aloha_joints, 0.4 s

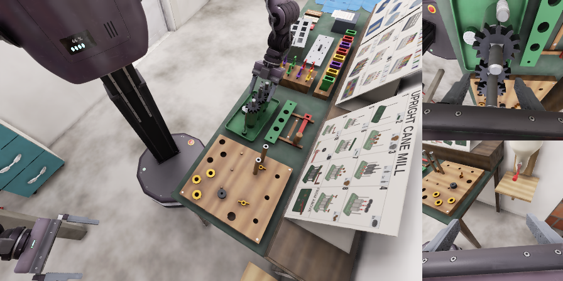R joints 49 87 -88 106 -10 23 55, 462 -283 213, 47 67 -57, 82 -57 0, 110. L joints 73 106 -116 104 -39 21 -162, 264 448 135, 17 -42 -89, 93 37 0, 72. Torso joints 828. Base. Camera 680 18 766, -47 20 -86, 53 84 -9
[1.279, 1.843, -2.031, 1.812, -0.687, 0.359, -2.830, 0.66, 0.863, 1.514, -1.528, 1.853, -0.177, 0.405, 0.957, 1.00, 0.828, 0.000, 0.000, 0.000]

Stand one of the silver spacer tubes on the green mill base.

[1.304, 1.879, -1.861, 1.946, -0.839, 0.275, -2.682, 0.66, 0.864, 1.512, -1.527, 1.850, -0.179, 0.405, 0.958, 1.00, 0.828, 0.000, 0.000, 0.000]
